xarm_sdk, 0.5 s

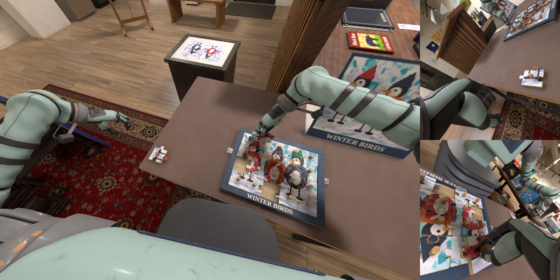R 460 -137 75, 0 0 -100, -56 83 0, 5, tips 13 29 104, 20 46 106, 6 46 105. L 368 388 112, 0 0 -100, -77 64 0, 27, tips 13 -20 104, 20 -59 105, 5 -59 106. Camera 143 -6 529, 48 12 -87, 18 -98 -4
right.set_servo_cartesian([460.0, -137.0, 74.9, 179.9, 0.2, -145.9])
right.set_gripper_position(50)
right.move_thumb(12.6, 28.6, 104.0)
right.move_index(19.8, 46.2, 105.5)
right.move_middle(5.9, 45.6, 105.3)
left.set_servo_cartesian([367.8, 387.6, 112.0, 179.9, 0.1, -130.0])
left.set_gripper_position(282)
left.move_thumb(13.1, -19.7, 104.4)
left.move_index(19.6, -58.9, 104.9)
left.move_middle(5.5, -59.1, 105.5)

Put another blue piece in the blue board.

right.set_servo_cartesian([407.2, -107.4, 74.8, 180.0, 0.1, -108.9])
right.set_gripper_position(0)
right.move_thumb(12.2, 36.5, 101.7)
right.move_index(18.9, 42.3, 104.2)
right.move_middle(5.5, 41.5, 103.3)
left.set_servo_cartesian([367.8, 387.3, 112.1, 180.0, 0.0, -130.0])
left.set_gripper_position(287)
left.move_thumb(13.1, -19.8, 104.4)
left.move_index(19.6, -59.0, 104.9)
left.move_middle(5.5, -59.2, 105.5)
